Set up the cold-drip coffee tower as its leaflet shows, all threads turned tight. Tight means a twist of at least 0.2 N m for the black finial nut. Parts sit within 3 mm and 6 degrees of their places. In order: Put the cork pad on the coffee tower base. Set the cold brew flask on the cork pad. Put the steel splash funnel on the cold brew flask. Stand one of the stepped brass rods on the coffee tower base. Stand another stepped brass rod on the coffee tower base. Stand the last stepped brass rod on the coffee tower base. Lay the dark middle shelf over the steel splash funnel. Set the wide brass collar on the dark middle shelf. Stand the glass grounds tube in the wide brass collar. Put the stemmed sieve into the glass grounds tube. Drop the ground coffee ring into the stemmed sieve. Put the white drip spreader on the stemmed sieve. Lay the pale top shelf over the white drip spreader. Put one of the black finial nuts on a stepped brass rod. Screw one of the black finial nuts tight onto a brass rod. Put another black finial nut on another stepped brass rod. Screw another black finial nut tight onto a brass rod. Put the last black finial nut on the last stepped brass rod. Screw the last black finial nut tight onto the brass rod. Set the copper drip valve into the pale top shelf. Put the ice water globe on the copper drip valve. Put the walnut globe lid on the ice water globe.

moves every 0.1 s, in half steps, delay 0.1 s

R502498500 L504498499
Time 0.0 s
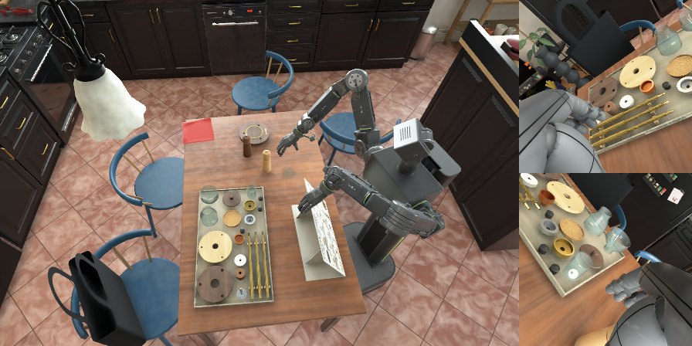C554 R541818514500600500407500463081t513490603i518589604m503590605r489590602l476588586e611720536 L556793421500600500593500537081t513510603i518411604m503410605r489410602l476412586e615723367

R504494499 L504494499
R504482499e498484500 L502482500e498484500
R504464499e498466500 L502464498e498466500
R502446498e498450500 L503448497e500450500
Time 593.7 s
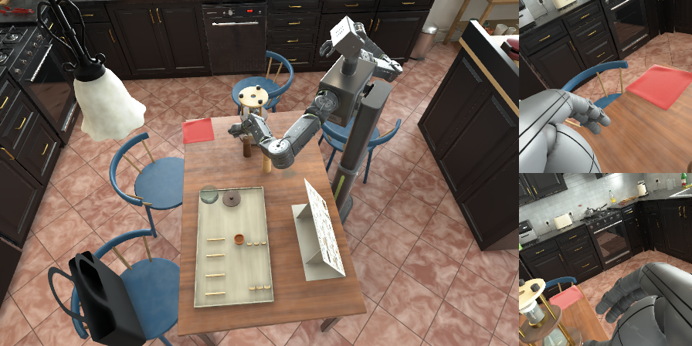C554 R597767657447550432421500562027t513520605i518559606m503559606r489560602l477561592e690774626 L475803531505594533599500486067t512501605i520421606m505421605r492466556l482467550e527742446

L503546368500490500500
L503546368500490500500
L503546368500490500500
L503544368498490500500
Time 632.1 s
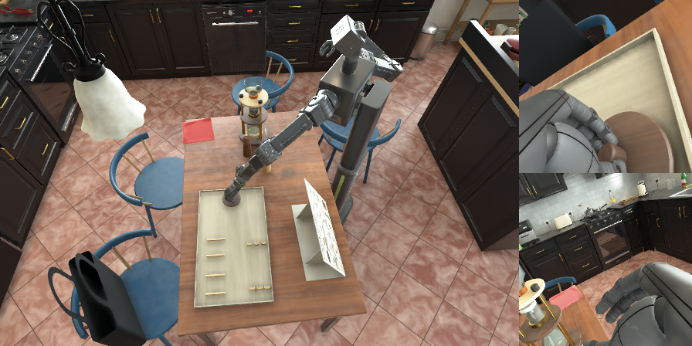C554 R597767657447550432421500562027t513520605i518559606m503559606r489560602l477561592e690774625 L462870476500600500585500553013t513474604i518448605m503448606r490453602l476452592e511761466

Lt500489497
hold
hold
L502476500
L502450500500504500500
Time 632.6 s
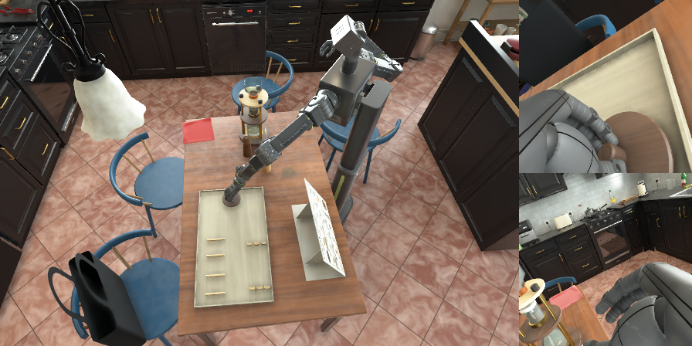C554 R597767657447550432421500562027t513520605i518559606m503559606r489560602l477561592e690774625 L462870476500600500585500553013t513474604i518448605m503448606r490453602l476452592e511761466

L500420500500512500500
L500400504500524500500t500488496i499507498
L500384514500532502500t501486496i499508498m501506498
L502374526500540502500t501485495i500509497m501507497
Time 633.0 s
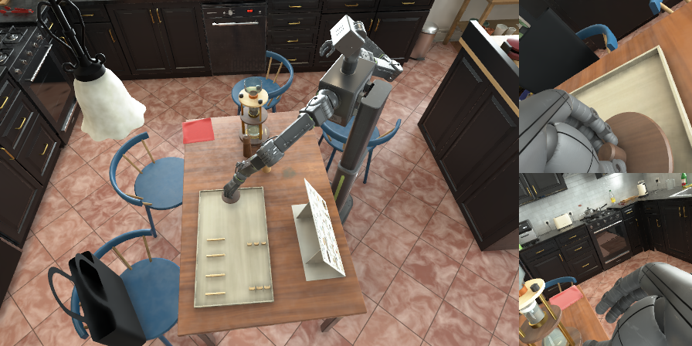C554 R597767657447550432421500562027t513520605i518559606m503559606r489560602l477561592e690774625 L462858476500600500588500547013t513474604i518448605m503448606r490453602l476452592e515753459

L500376544500542500500t501484494
L500382562500544500500
L499394582502542500500i499509497
L499402596502542500500
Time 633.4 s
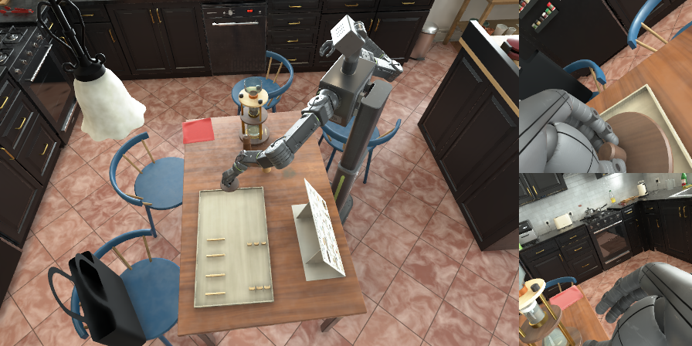C554 R597767657447550432421500562027t513520605i518559606m503559606r489560602l477561592e690774625 L462837483500600499597501525012t513473604i518448605m504448606r490453602l476452592e523743449

L497410604502540500500
L497414608500540500500
L499418608500540500500
L499418610500540500500
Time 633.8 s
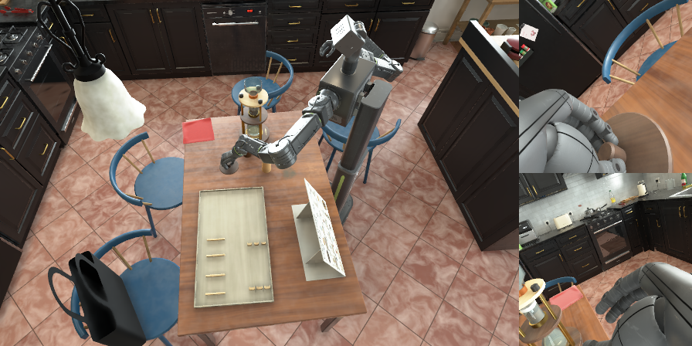C554 R597767657447550432421500562027t513520605i518559606m503559606r489560602l477561592e690774625 L461821500499600500600501501012t513473604i518448605m504448606r490453602l477452592e525740448

L501418608500540500500
L503418608500540500500
L509418608502540500500
L513418606502540500500e460496534
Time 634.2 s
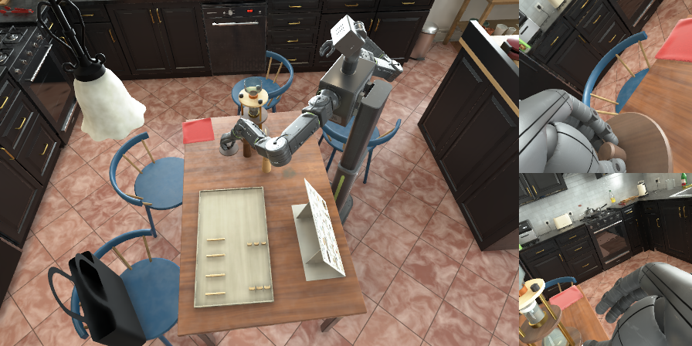C554 R597767657447550432421500562027t513520605i518559606m503559606r489560602l477561592e690774625 L461807519499600499597500477012t513473604i518448605m504448606r490453602l477452592e520741451

L517418606502540500500e458490536
L521416604500540500500
L527416604500540500500
L531416602500540500500
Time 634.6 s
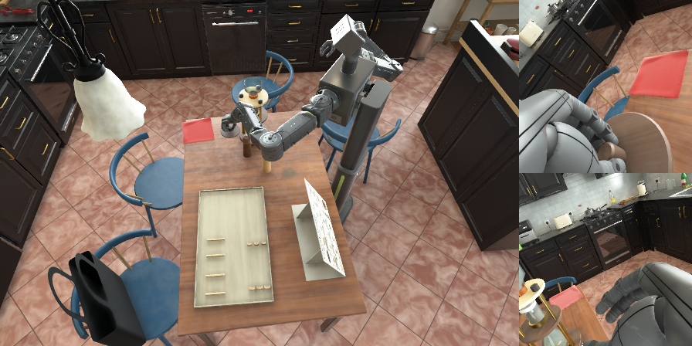C554 R597767657447550432421500562027t513520605i518559606m503559606r489560602l477561592e690773625 L464793538499600500589501454012t513473604i518448605m504448606r490453602l477452592e513739458

L535416600500540500500
L539416598502540500500
L545416598502540500500e460474562
L549418596502538500500e462468564
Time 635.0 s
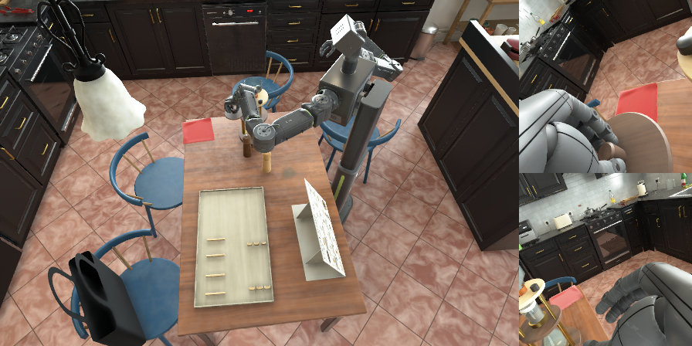C554 R597767657447550432421500562027t513520605i518559606m503559606r489560602l477561592e690773625 L470778556499600500575500434012t513473604i518448605m504448606r490453602l477452592e506737467

L553418596500538500500
L555418594500538500500
L555418594500540500500
L555418592502540500500
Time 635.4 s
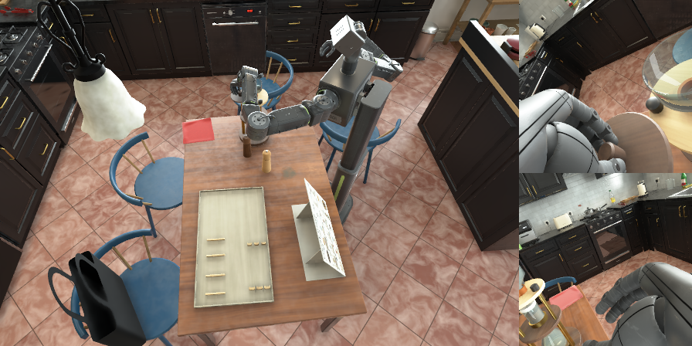C554 R597767657447550432421500562027t513520605i518559606m503559606r489560602l477561592e690774625 L478764573499600500558500419012t513473604i518448605m504448606r490453602l476452592e500731479

L555420592502540500500
L555430590502540500500
L549458582500542500500
L540492566500542500500t501485495i499510496e490492560
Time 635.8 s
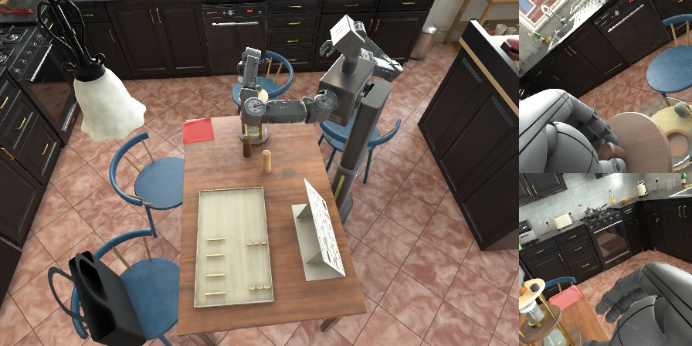C554 R597767657447550432421500562027t513520605i518559606m503559606r489560602l477561592e690774625 L488751589499600500537500407012t513473604i518448605m504448606r490453602l476452592e495726495

L526530544502538500500
L516552524502532500500
L508560506502522500500
L504552498t500488496i499508497
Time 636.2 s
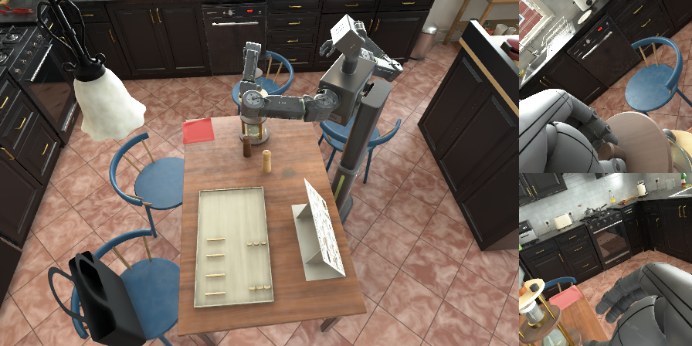C554 R597767657446550432421500562027t513520605i518559606m503559606r489560602l477561592e690774625 L494753599499600500514500401012t513473604i518448605m504448606r490453602l476452592e494727503

L502534496t500490497i499507498m500506497
hold
Li500506498
hold
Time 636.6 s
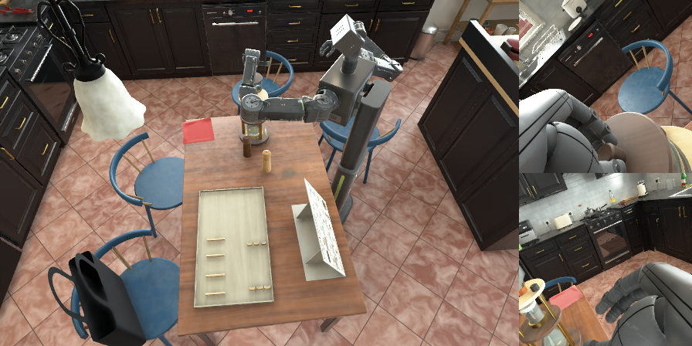C554 R597767657447550432421500562027t513520605i518559606m503559606r489560602l477561592e690774625 L494760599499600501509501400013t513474604i517448605m503449605r490453602l476452592e494730502

hold
hold
L500498496
L500498494
hold
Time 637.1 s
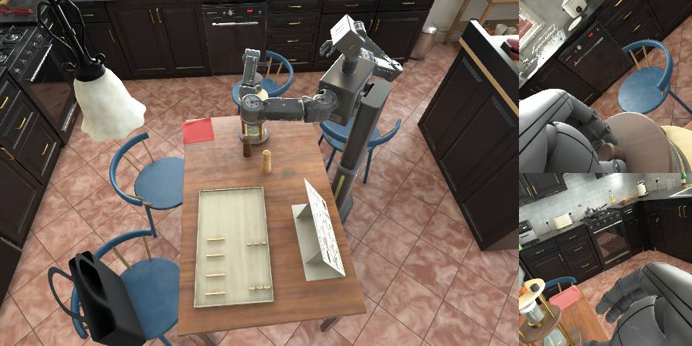C554 R597767657447550432421500562027t513520605i518559606m503559606r489560602l477561592e690774625 L494760599499600501509501400013t513474604i518448605m503449605r490453602l476452592e494731502

hold
hold
L500506498
L500512498
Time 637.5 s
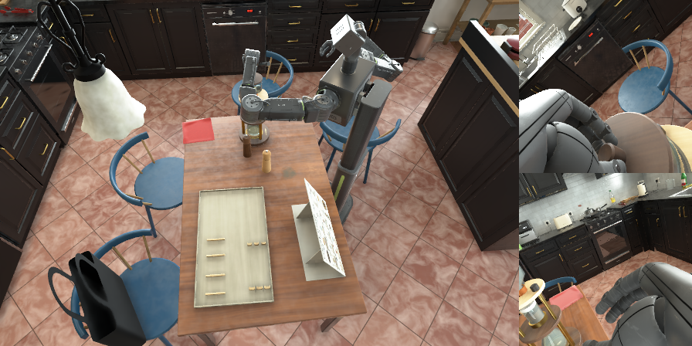C554 R597767657447550432421500562027t513520605i518559606m503559606r489560602l477561592e690774625 L494760599499600501509501400013t513474604i518448605m503449605r490453602l476452592e494731502

L500518498500500498500
L500518498
L502518496
L502516496
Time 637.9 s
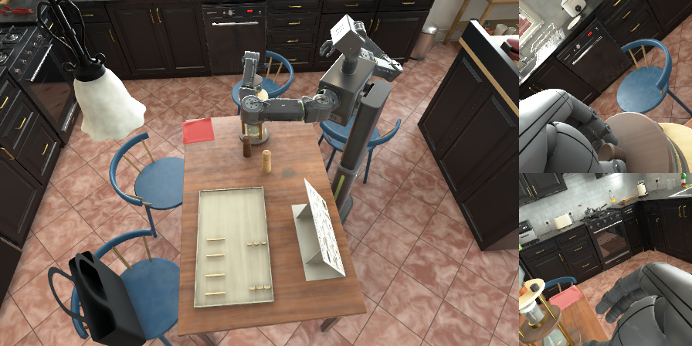C554 R597767657447550432421500562027t513520605i518559606m503559606r489560602l477561592e690774625 L493763599500600500509500400013t513474604i518448605m503449605r490453602l476452592e494732502

L502514498
L502514500
hold
hold
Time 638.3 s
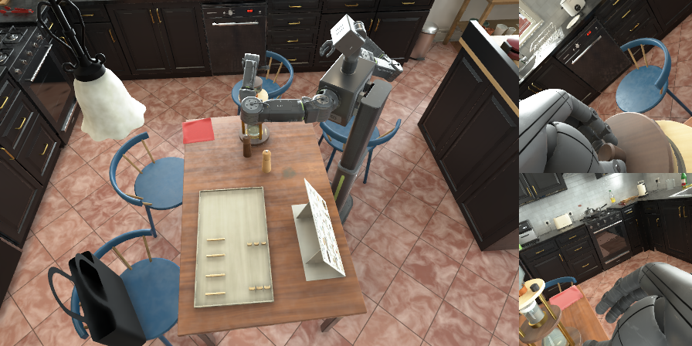C554 R597767657447550432421500562027t513520605i518559606m503559606r489560602l477561592e690774625 L494766599500600500509500400013t513474604i518448605m503449605r490453602l477452592e494733502

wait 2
Lt500495499i500503499m500503499
Lt500501500i500501500m500501500
Li500499500m500499500r500499500l500499500
Lt500501500i500498500m500498500r500498500l500498500
Lt500501500i500497500m500497500r500497500l500497500
Lt500502500i500497500m500497500r500496500l500496500
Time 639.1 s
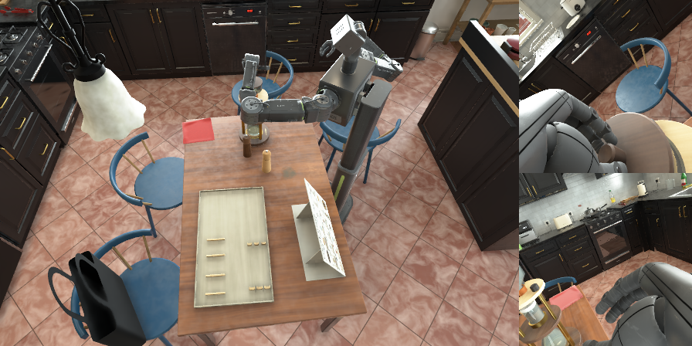C554 R597767657447550432421500562027t513520605i518559606m503559606r489560602l477561592e690774625 L494767599500600500509500400017t513476604i518447605m503447605r490452602l476451592e493734502

Lt500505500i500495500m500494500r500491500l499490500
Lr500491500l500492500
Li500497500r500492500l500491500
Li500498500l501495500
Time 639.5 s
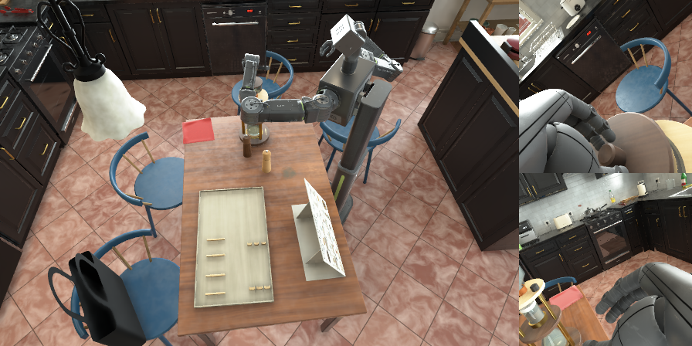C554 R597767657447550432421500562027t513520605i518559606m503559606r489560602l477561592e690774625 L494767599500600500509500400026t513480604i518442605m503441605r490443602l476442592e493734502

hold
Lr500499500
Lm501500500
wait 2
L500478496
L502456496
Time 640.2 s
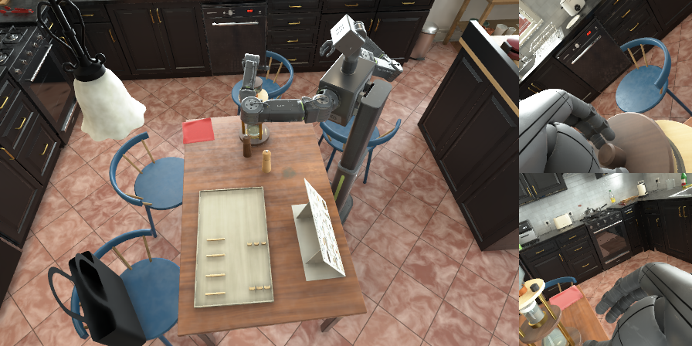C554 R597767657447550432421500562027t513520605i518559606m503559606r489560602l477561592e690774625 L494767599500600500509500400028t513481604i518440605m504441605r490440602l477438592e493734502

L508434488
L520426476
L542442452498500500500e508470464
L564462428e514476440
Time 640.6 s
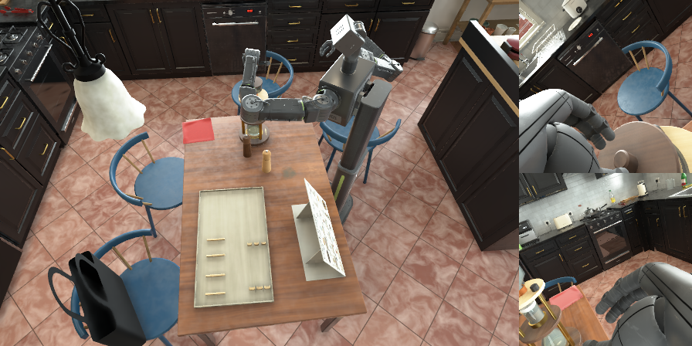C554 R597767657447550432421500562027t513520605i518559606m503559606r489560602l477561592e690774625 L495757598500600501509501400028t513481604i518440605m504441605r490440602l477438592e494730501

L577480410e519484420
L583490403
L579494409
L571496420
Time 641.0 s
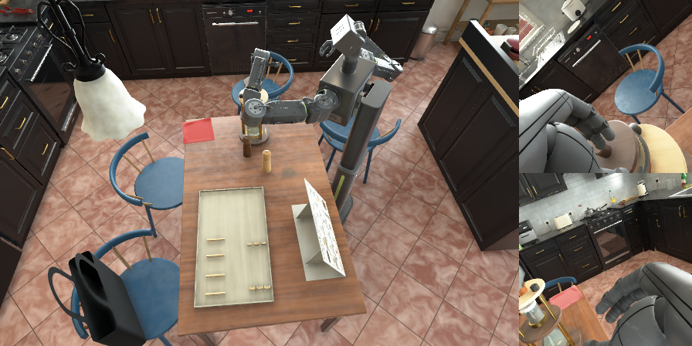C554 R597767657447550432421500562027t513520605i518559606m503559606r489560602l477561592e690774625 L506752584500600500509500400028t513481604i518440605m504441605r490440602l477438592e497727489

L558498436
L544498452
L526500470
L514500484
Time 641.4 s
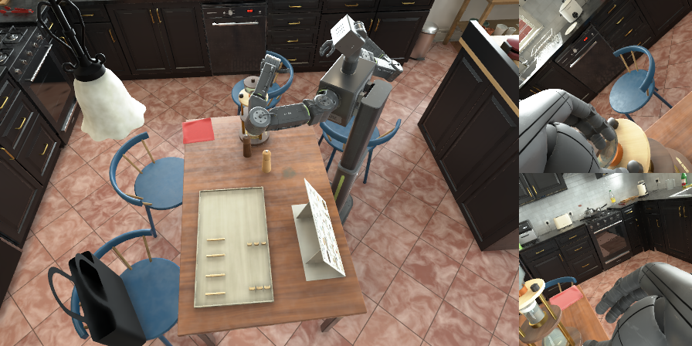C554 R597767657447550432421500562027t513520605i518559606m503559606r489560602l477561592e690774625 L516752572500600500509500400028t513481604i518440605m504441605r490440602l477438592e500727479

hold
hold
hold
hold
hold
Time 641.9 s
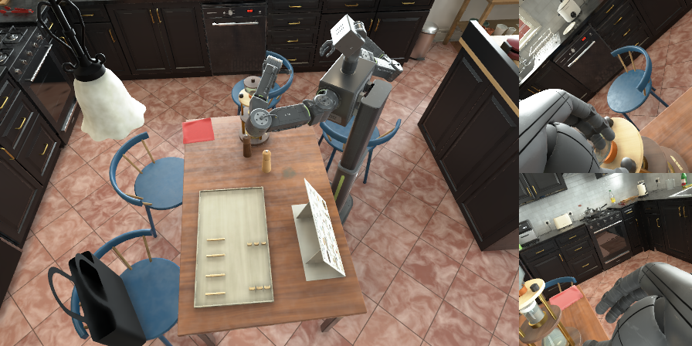C554 R597767657447550432421500562027t513520605i518559606m503559606r489560602l477561592e690774625 L518752571500600500509500400028t513481604i518440605m504441605r490440602l477438592e501727477

hold
L504500500
hold
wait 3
L486518482506494496500t500495500i500504500m500505500r500505500l500505500
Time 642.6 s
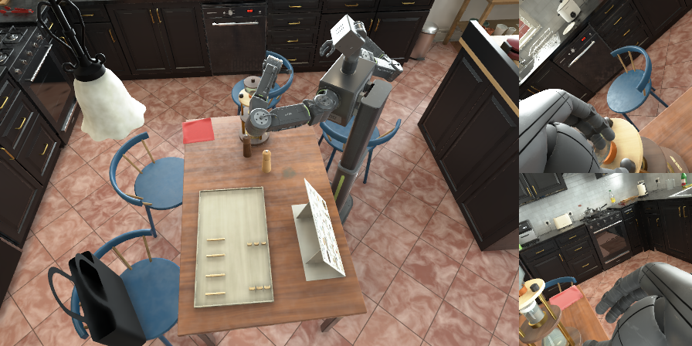C554 R597767657447550432421500562027t513520605i518559606m503559606r489560602l477561592e690774625 L518752571500600500509500400028t513481604i518440605m504441605r490440602l477438592e501727478

L468538466510484490500
L448564448514474484500m500505500l500505500
L436578436518468480500t500496500i500504500m500504500r500504500l500504500
L430588434520466480500t499496500i500504500l500503500
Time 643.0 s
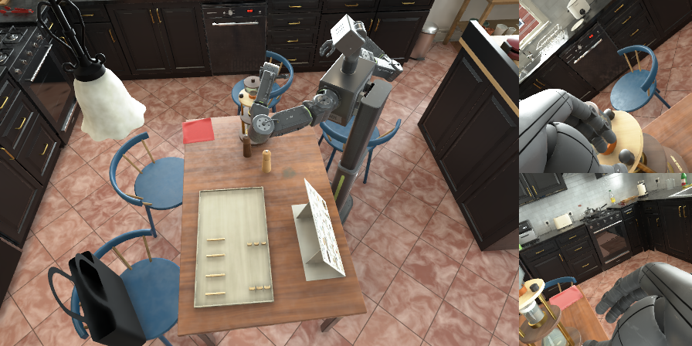C554 R597767657447550432421500562027t513520605i518559606m503559606r489560602l477561592e690774625 L514757567505600504517503401020t513477604i518444605m504445605r490444602l477443592e505732470

L430592440520464478500t500499500i500499500m500501500
L430594458520464478500t500495498i500502499m500502499
L432596478520464478500t500499500i500499500m500501500
L434598502520464478500t500495499i500503500m500502500
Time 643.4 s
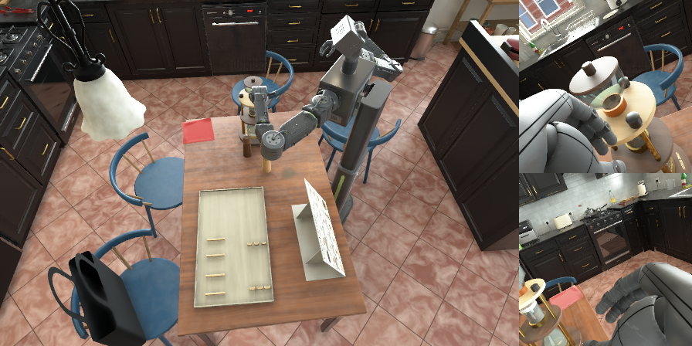C554 R597767657447550432421500562027t513520605i518559606m503559606r489560602l477561592e690774625 L501773558517597519538511408014t513474604i518446605m504448605r490447602l477445592e516738455

L436600520520464478500t500495499i500503500m500501500
L442602538520462478500m500501499
L448604550520462480500t500503501i500500501m500499500e458534546
L460608556520462480500i500499501
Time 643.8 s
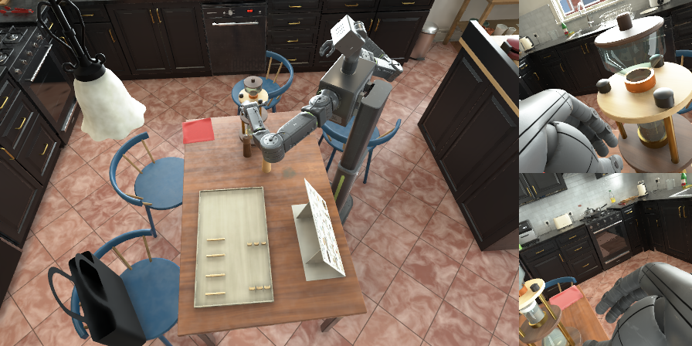C554 R597767657447550432421500562027t513520605i518559606m503559606r489560602l477561592e690774625 L490790561525591534559514420006t513468603i518449605m504450605r490447602l477446592e515742457

L474608554520464480500
L490606550520468480500
L502596544518470482500t500501500
L508576536514476486500
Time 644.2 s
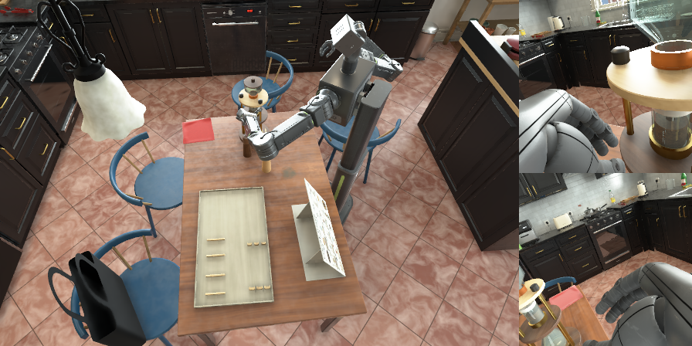C554 R597767657447550432421500562027t513520605i518559606m503559606r489560602l477561592e690773625 L484809570527583549576513436012t513473604i518448606m504448605r490447602l477446592e509751466

L512552530510482490500
L514528532506488494500
L516512534504494498500
L516502538
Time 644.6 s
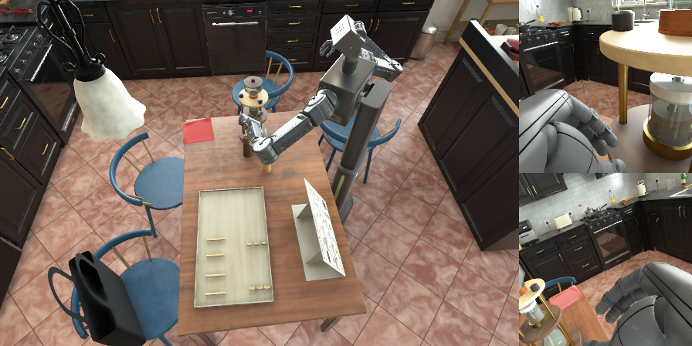C554 R597767657447550432421500562027t513520605i518559606m503559606r489560602l477561592e690774625 L486820576527577557583511446012t513473604i518448606m504448605r490447602l477446592e510764470

L516498536
L516498536
L516498532
L512498522
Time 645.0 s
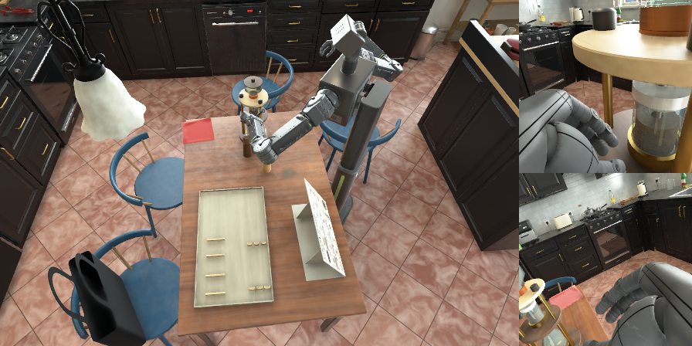C554 R597767657447550432421500562027t513520605i518559606m503559606r489560602l477561592e690774625 L489821583527577558584511447012t513473604i518448606m504448605r490447602l477446592e510769474

hold
hold
hold
L502498502
L504498506
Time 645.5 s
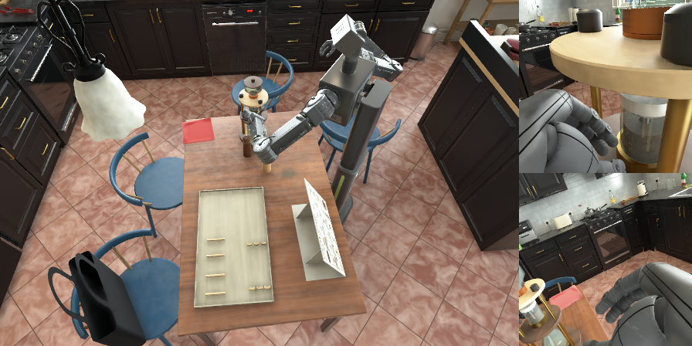C554 R597767657447550432421500562027t513520605i518559606m503559606r489560602l477561592e690774625 L490821586526577558584511447012t513473604i518448606m504448605r490447602l477446592e509771476

L504498506
L504500506
L504500504
hold
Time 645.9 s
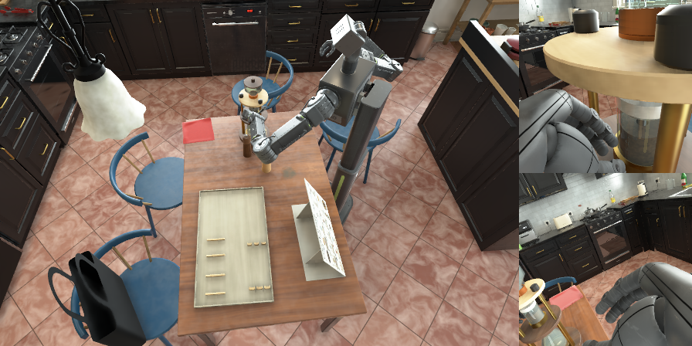C554 R597767657447550432421500562027t513520605i518559606m503559606r489560602l477561592e690774625 L491821587526577558584511447012t513473604i518448606m504448605r490447602l477446592e509771477

L504498502
hold
hold
L502498500
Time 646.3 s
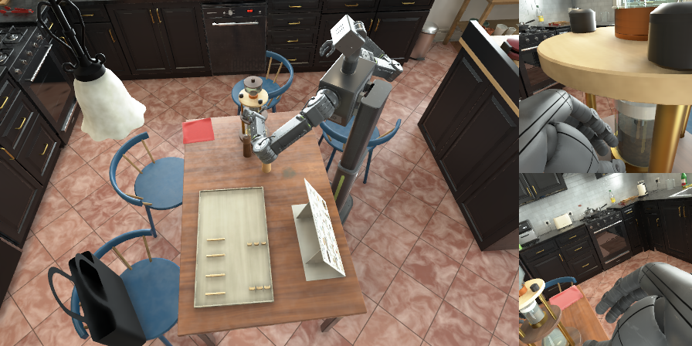C554 R597767657447550432421500562027t513520605i518559606m503559606r489560602l477561592e690774625 L491821588526577558584511447012t513473604i518448606m504448605r490447602l477446592e509772478

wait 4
L502498500i500499499
L504498502
hold
hold
hold
L490500472t500504500i500496501m500496500r500496500l500497500
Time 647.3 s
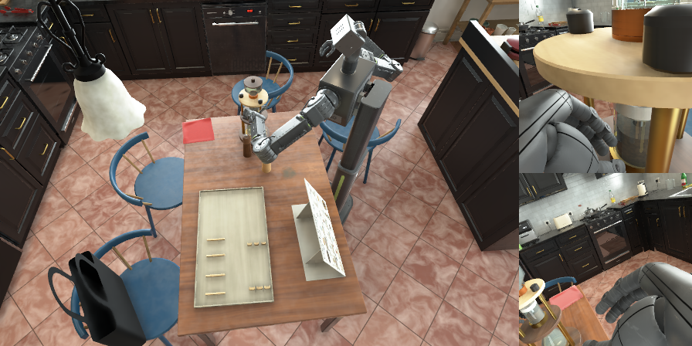C554 R597767657447550432421500562027t513520605i518559606m503559606r489560602l477561592e690774625 L491821588526577558584511447012t513473604i517448604m504448605r490447602l477446592e509772478

L478496446t500510500i500489501m500490500r500491500l500491500
L470482424496506504500t500513500i500486500m500487500r500487500l500489500
L470460422492512508500i500490500l500490500
L478432432488520514500
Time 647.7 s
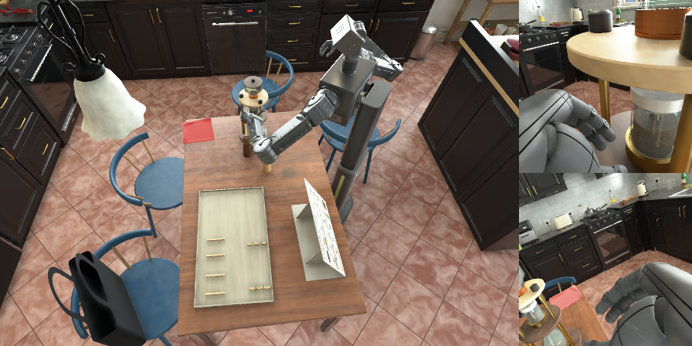C554 R597767657447550432421500562027t513520605i518559606m503559606r489560602l477561592e690774625 L488820582526577558584512446029t513481604i518439605m504440605r490439602l476438592e510767473

L488406444484528518500i500499500
L498392452480532520500
L506386454478536522500e510410464
L516386454478536522500
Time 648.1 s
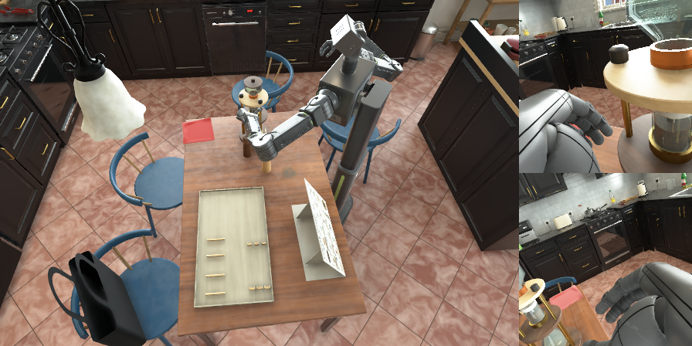C554 R597767657447550432421500562027t513520605i518559606m503559606r489560602l477561592e690774625 L484806571525585547574514434039t513486604i518434605m504435605r490434602l476433592e508750465

L524386454480538522500
L532388452480538520500
L534388452478538520500
L536390452478538522500
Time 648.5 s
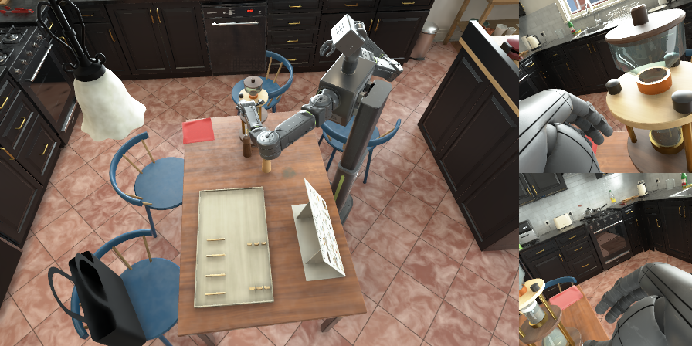C554 R597767657447550432421500562027t513520605i518559606m503559606r489560602l477561592e690773625 L487787562521593531556515419040t513487604i518434605m504435605r490434602l476433592e513740459

L536390452478538522500
L536390452478538522500
L534396452478536522500
L530422460478534520500
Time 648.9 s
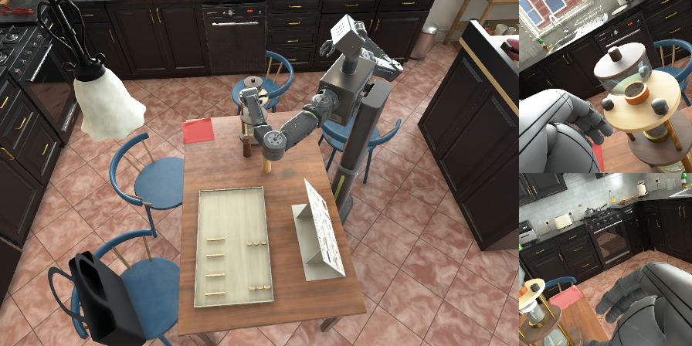C554 R597767657447550432421500562027t513520605i518559606m503559606r489560602l477561592e690773625 L492768553513598516536510407040t513487604i518434605m504435605r490434602l476433592e517736454

L524456468480532518500
L516492480484526516500
L510514490488522512500
L506518496
